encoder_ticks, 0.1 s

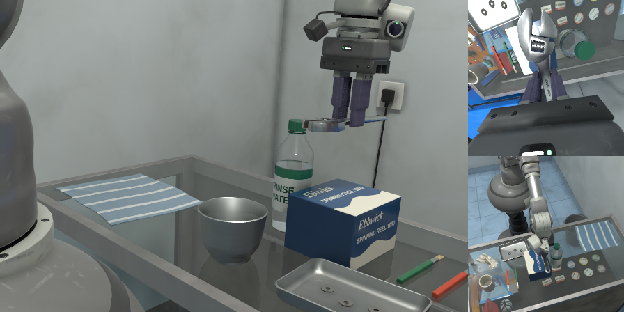R joints 36 49 -10 72 9 60 1, 481 -407 206, 0 0 -100, 74 67 0, 22. Torso joints 209. Camera -287 -195 330, 97 -4 -25, -3 -100 5
2461,2606,1932,2864,2150,2732,2054,22,209

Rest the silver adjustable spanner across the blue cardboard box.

2493,2657,1942,2876,2153,2668,2007,0,209
